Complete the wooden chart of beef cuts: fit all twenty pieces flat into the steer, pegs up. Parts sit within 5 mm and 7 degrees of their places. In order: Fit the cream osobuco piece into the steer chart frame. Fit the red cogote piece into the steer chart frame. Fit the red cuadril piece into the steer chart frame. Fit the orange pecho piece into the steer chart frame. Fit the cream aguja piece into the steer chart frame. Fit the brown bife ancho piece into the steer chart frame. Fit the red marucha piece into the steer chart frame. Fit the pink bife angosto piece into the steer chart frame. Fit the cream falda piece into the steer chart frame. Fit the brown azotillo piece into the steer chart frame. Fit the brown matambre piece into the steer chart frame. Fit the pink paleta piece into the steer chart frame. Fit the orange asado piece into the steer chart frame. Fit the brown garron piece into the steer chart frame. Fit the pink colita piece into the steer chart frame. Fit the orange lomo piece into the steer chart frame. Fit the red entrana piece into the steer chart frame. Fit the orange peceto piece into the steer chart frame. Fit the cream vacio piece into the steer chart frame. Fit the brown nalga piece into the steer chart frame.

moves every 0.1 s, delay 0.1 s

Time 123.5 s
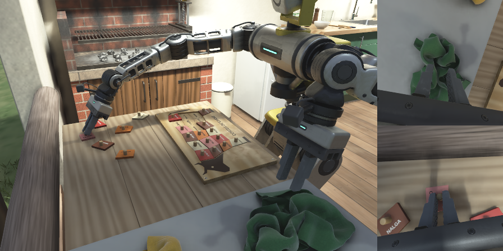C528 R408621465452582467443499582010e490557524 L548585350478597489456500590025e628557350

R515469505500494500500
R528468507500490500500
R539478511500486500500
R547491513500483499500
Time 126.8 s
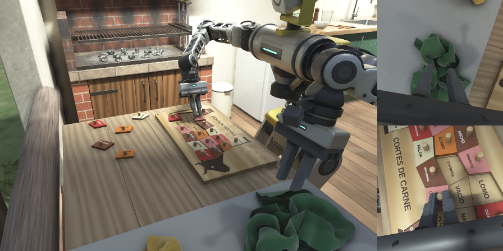C528 R511618492519581445405499467010e524551587 L549585350478597489456500590025e628557350

R502504500
R502502500
R501501500
hold
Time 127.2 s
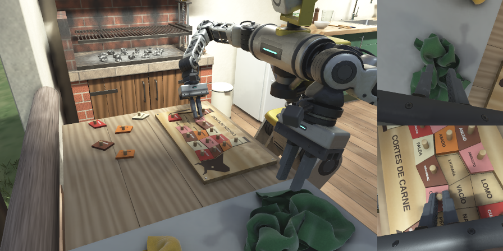C528 R511619492518581445406499467010e524552587 L548585350478597489456500590025e628557350

hold
R501500500500499500515
hold
R501500500500500500500
hold
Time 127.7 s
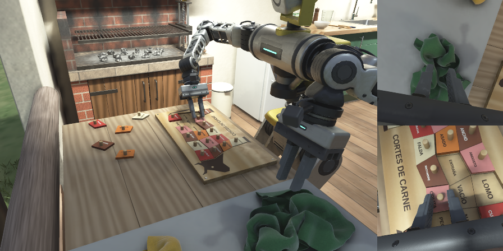C528 R512620492519581445406499467025e524552586 L549585350478597489456500590025e628557350

R498495500
R494485499501501500500
R484479497503503501500
R469480493505505501500
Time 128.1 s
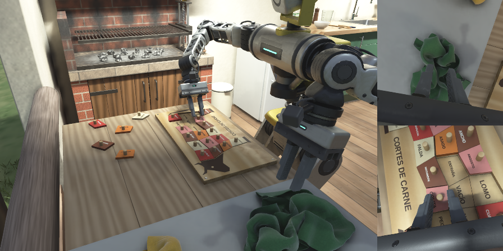C528 R510617492518582445405499467025e524551587 L549585350478597489456500590025e628557350

R455486491506507502500e475491483
R448493490507508502500e472490476 Le500502500
R446498489508509502500e470491473
R446500489508509502500
